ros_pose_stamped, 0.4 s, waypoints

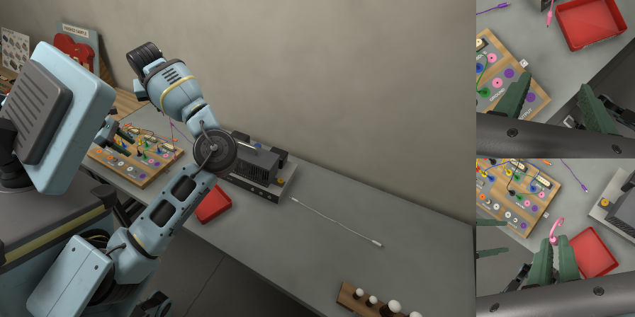R 489 -4 419, 29 29 -91, 70 -71 0, 9. L 407 137 242, 34 -47 -81, -82 -57 -1, 60. Base. Camera 12 -584 864, 62 37 -70, 51 -86 -1
right_pose: {position: {x: 0.4892, y: -0.0039, z: 0.4186}, orientation: {x: -0.904, y: -0.370, z: -0.196, w: 0.083}}
right_gripper: {position: 0.0089}
left_pose: {position: {x: 0.4070, y: 0.1366, z: 0.2416}, orientation: {x: 0.844, y: -0.441, z: 0.273, w: 0.136}}
left_gripper: {position: 0.0601}
base: {forward: 0.0000, left: 0.0000, turn_left: 0.000}

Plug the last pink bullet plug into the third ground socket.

right_pose: {position: {x: 0.4943, y: -0.0009, z: 0.4174}, orientation: {x: -0.905, y: -0.371, z: -0.193, w: 0.082}}
right_gripper: {position: 0.0000}
left_pose: {position: {x: 0.4104, y: 0.1397, z: 0.2392}, orientation: {x: 0.843, y: -0.444, z: 0.270, w: 0.138}}
base: {forward: 0.0448, left: 0.0247, turn_left: 0.135}
